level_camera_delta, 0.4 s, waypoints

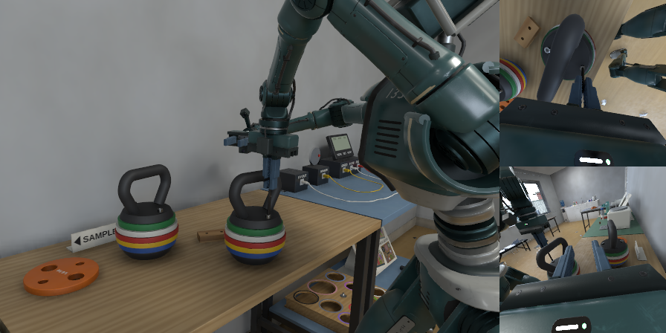R -44 148 1090, -36 1 -93, -93 0 36, 34. L 55 209 841, -2 100 3, 82 3 -57, 6. Base. Camera 412, 1 20 98, 100 -3 0

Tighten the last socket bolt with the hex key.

R500500500 L500498500500501500494
